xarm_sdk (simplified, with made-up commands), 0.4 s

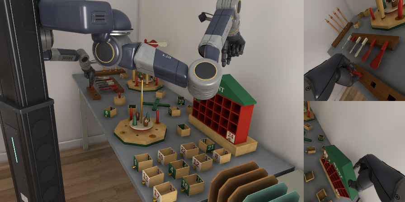R 483 -450 372, 0 0 -100, 100 0 0, 22, tips 15 21 124, 15 73 126, 7 43 74, -10 40 66, -21 39 59. L 567 463 74, 0 0 -100, -85 -52 0, 1, tips 15 -34 124, 16 -58 125, 6 -44 72, -10 -40 64, -21 -39 58. Base. Camera -473 -745 568, 77 52 -37, 57 -82 4
right.set_servo_cartesian([483.1, -449.7, 372.5, 179.9, 0.1, 90.1])
right.set_gripper_position(197)
right.move_thumb(14.8, 20.8, 124.2)
right.move_index(15.0, 73.0, 125.6)
right.move_middle(6.5, 43.2, 73.8)
right.move_ring(-9.7, 40.2, 65.7)
right.move_little(-21.4, 38.8, 59.2)
left.set_servo_cartesian([567.4, 462.8, 74.0, 179.9, 0.3, -58.4])
left.set_gripper_position(12)
left.move_thumb(15.1, -34.3, 123.9)
left.move_index(15.9, -57.5, 124.8)
left.move_middle(6.2, -43.8, 71.8)
left.move_ring(-9.6, -40.0, 63.6)
left.move_little(-21.2, -39.1, 57.6)
base.move(0.0, 0.0, 0.0)

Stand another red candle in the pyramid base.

right.set_servo_cartesian([483.1, -449.7, 372.5, 179.9, 0.0, 90.1])
right.set_gripper_position(199)
right.move_thumb(14.9, 20.9, 124.2)
right.move_index(15.5, 72.9, 124.8)
right.move_middle(6.5, 43.3, 74.0)
right.move_ring(-9.8, 40.2, 65.4)
right.move_little(-21.2, 38.8, 59.3)
left.set_servo_cartesian([567.9, 463.1, 105.1, 179.9, 0.3, -58.4])
left.set_gripper_position(0)
left.move_thumb(17.1, -51.5, 117.9)
left.move_index(18.9, -41.1, 118.4)
left.move_middle(6.3, -43.9, 67.0)
left.move_ring(-9.5, -39.9, 58.9)
left.move_little(-20.1, -40.1, 54.2)
